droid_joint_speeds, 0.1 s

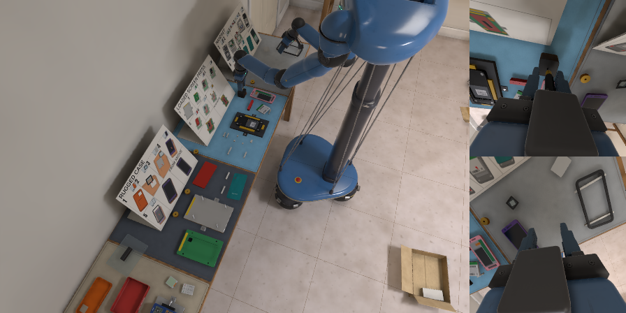R joints 20 -15 122 0 -86 -1, 399 -331 144, 34 -13 -93, -33 -95 1, 50. L joints -26 30 56 0 -86 26, 553 -15 77, 0 0 -100, -1 -100 0, 34. Torso joints 791. Base. Camera 33 1256 1518, 22 -47 -85, -93 -37 -4

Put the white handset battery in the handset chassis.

[0.00, 0.00, 0.00, 0.00, 0.00, 0.00, 0.47, 0.00, -0.02, 0.19, 0.00, -0.17, 0.00, 0.64, 0.000, 0.000, 0.000, 0.00]
